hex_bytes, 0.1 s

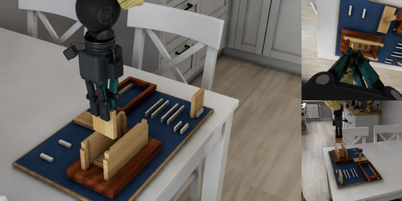R -97 498 774, 0 100 0, 61 -1 79, 11. Camera 1448, 1 52 85, 100 -2 0

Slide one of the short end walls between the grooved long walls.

8107C682D8067FB7AEFFF
